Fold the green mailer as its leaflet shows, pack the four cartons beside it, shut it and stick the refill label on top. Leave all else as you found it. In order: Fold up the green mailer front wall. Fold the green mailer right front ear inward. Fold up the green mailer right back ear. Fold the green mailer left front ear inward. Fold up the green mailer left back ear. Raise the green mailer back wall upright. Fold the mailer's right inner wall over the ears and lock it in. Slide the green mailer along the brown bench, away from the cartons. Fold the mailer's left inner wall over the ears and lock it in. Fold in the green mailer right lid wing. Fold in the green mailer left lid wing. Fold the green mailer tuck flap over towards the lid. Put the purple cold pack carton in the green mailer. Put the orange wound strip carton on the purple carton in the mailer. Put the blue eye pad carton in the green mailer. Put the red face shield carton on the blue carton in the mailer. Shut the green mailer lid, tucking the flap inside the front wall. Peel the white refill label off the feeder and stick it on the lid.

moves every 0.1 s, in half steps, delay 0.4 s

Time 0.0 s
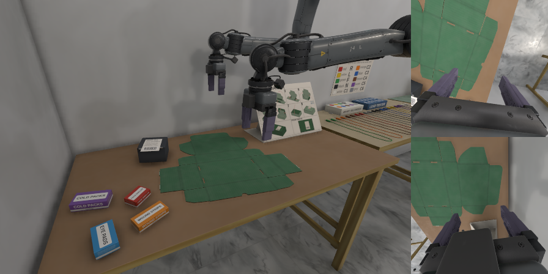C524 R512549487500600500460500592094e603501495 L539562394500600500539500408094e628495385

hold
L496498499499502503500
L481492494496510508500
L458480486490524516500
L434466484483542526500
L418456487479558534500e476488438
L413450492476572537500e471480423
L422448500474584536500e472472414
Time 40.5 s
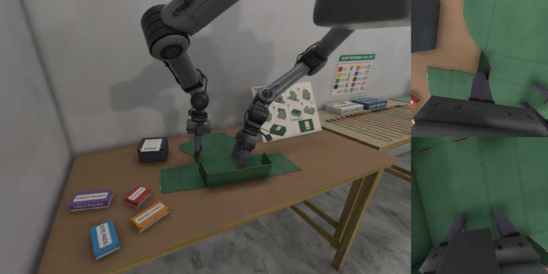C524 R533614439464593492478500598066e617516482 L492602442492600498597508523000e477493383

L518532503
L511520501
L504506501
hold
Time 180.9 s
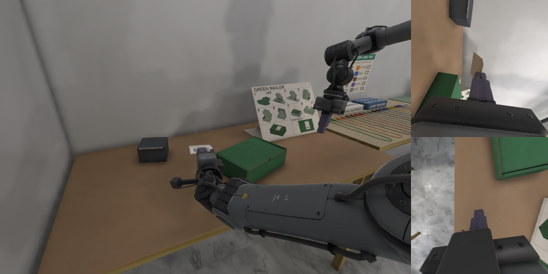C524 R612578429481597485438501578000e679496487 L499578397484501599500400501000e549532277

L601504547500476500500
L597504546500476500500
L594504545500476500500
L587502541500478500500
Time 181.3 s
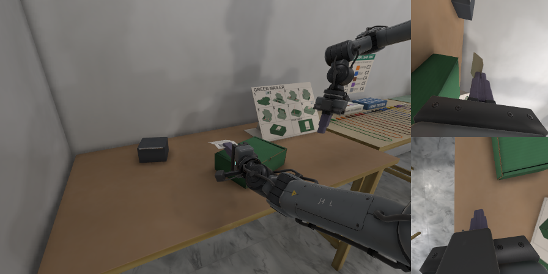C524 R612578429481597485438501578000e679496487 L520579408465500594500400500000e560541278

L572502534501482502500
L552502523501486502500
L532502515500490500500
L515500508
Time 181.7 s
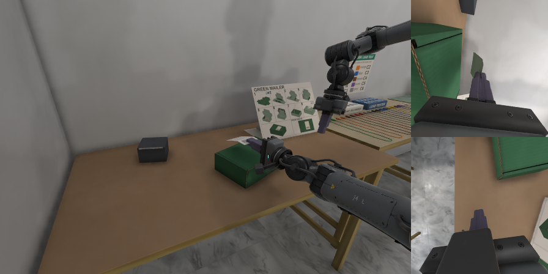C524 R613578429481597485438501578000e679496487 L542580418448501586500400501000e578555288

hold
L500500500
hold
hold
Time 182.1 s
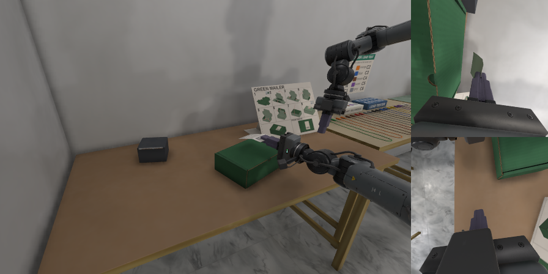C524 R613578429481597485438500578000e679496487 L555580424439500579500400500000e591560297

hold
L498500501
L499500503
hold
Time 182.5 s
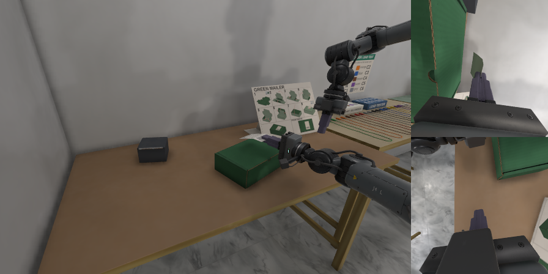C524 R613578429481597485438500578000e679496487 L555580424439500579500400501000e592560297

hold
hold
R456504506501500497500 L498512501500498500500
R410510514503500497500 L498524501500496500500
R392510516505500496500 L494526500
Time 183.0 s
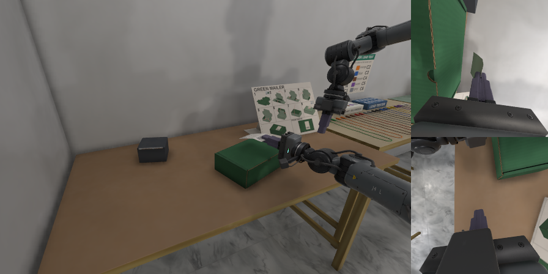C524 R613578429481597485438500578000e679496487 L555580425439500579500400500000e592561298

R396510515504500494500 L497528499
R397510514503500495500 L502528499
R396510515503500497500e411492464 L500528500e499502511
R396508515505498496500 L498526501e499502511
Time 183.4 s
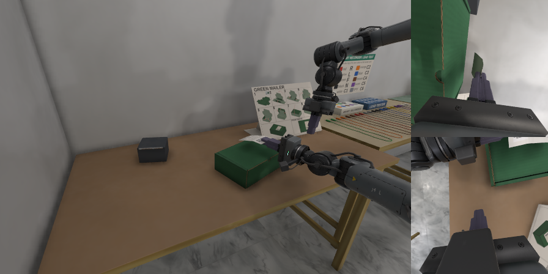C524 R600580431483598486438500578000e670497486 L555583425437500578500400500000e593561299

R396508515505498496500 L500524500e503502510
R398510516505500496500 L502516499
R400512516505500496500 L502506499
R410510514503500497500
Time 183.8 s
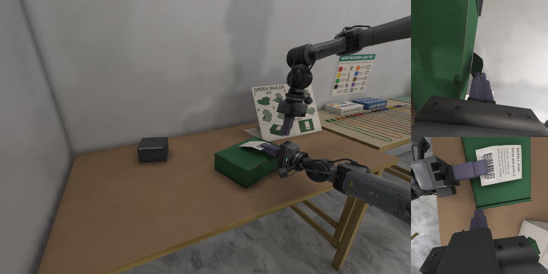C524 R577582434487599489438501578000e650497478 L555589425437500578500400500000e594561301

R424508512503500497500
R446506509
R464504505
R483502506
